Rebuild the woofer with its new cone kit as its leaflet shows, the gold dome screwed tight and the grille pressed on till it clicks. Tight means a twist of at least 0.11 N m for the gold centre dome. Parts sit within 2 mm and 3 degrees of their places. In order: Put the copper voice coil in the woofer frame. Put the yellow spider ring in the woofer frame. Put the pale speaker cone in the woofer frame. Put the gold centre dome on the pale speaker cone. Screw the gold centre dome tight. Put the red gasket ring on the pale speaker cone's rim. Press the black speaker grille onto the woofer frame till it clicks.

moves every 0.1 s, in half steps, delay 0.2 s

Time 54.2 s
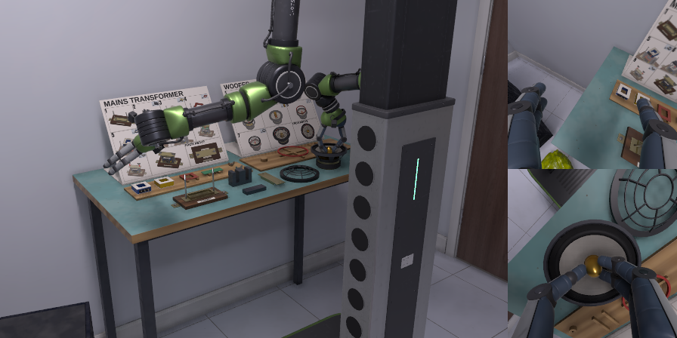C520 R570645696493600502401492515014t500484645i512516646m488515646e615561639 L414615591438561548554490583126t500575645i512426647m488426647e518561579

R497498497497632500500
R497498497497632500500
R497498500499632501500
R497498500499632501500
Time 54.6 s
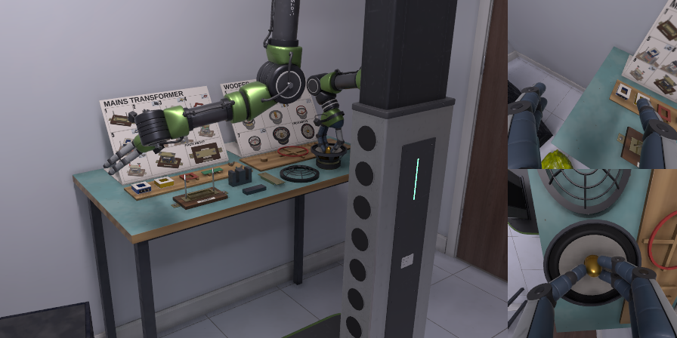C520 R570645696497600506444493582014t500484645i512516646m488515646e612561642 L414615591438561548554490583126t500575645i512426647m488426647e518561579

R497500500499632501500
R497500500499632501500
R499498501500632500500
R499498501500632500500
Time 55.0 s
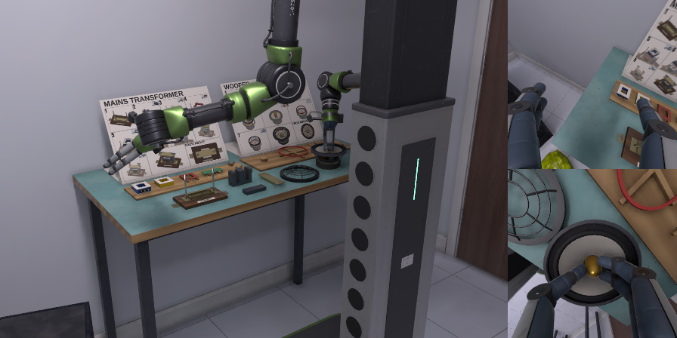C520 R570645696502600506522493597014t500484645i512516646m488515646e614561640 L414615591438561548554490583126t500575645i512426647m488426647e518561579

R500500503501632501500
R500500503501632501500
R501498501501630501500
R503500503500630500500
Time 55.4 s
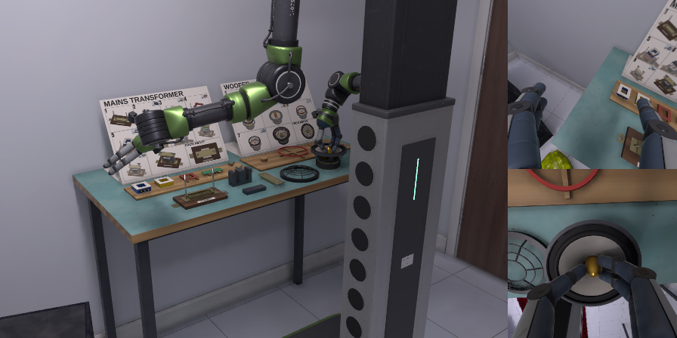C520 R569645696507600503587493549014t500484645i512516646m488515646e618560632 L414615591438561548554490583126t500575645i512426647m488426647e518561579

R503500503500624500500
R504500501500616500500
R504500501503602500500
R503500500503584500500
